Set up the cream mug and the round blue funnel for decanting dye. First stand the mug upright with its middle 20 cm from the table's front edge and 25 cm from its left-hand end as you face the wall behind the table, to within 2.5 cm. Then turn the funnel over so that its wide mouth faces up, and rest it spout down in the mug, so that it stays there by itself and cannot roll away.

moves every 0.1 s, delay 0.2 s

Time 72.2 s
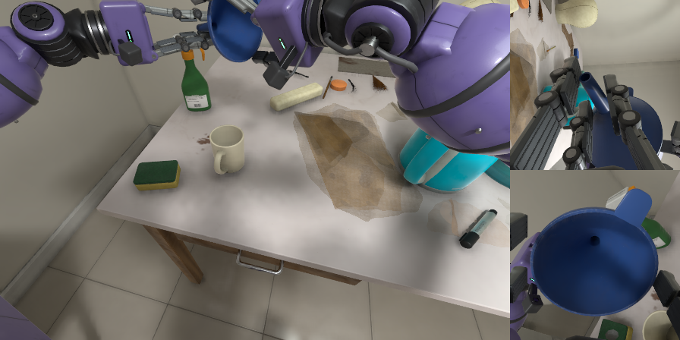C550 R490532357432526569551584519128e600555282 L475537371591508540502401515020e371551279 E514550

hold
hold
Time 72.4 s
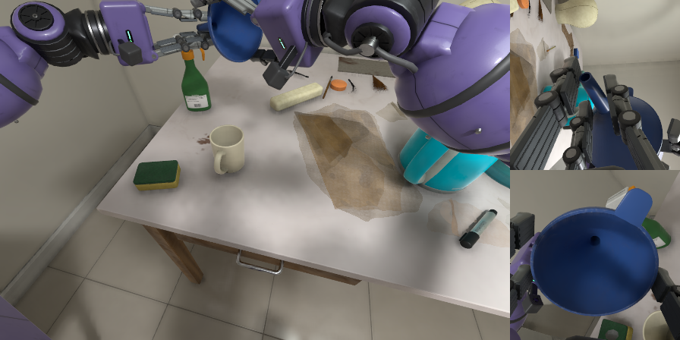C550 R490532357433526569552583519109e600555282 L475537371591508540502401515020e371551279 E514550

hold
hold
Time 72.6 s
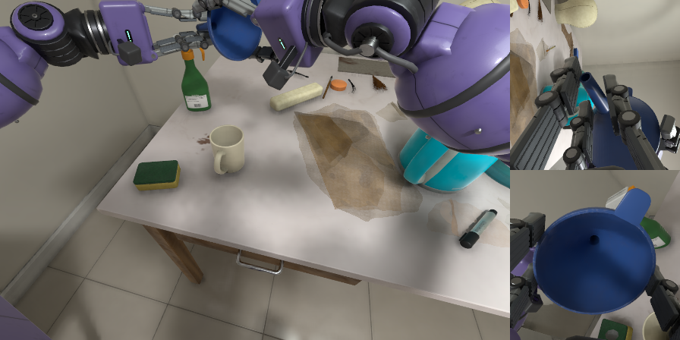C550 R490532357433526569552583519105e600555282 L475537371591507540501401515020e371551279 E514550

R500499500500500500492
hold
